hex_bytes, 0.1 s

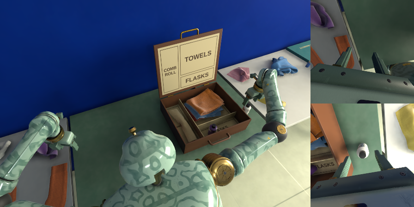R 526 811 700, -4 100 9, 93 0 37, 68. L -422 710 375, -4 100 9, 99 5 -12, 59. Base. Camera 924, -3 75 66, 100 5 0

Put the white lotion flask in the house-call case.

7F3807867800800800618800800800800800800779800800800
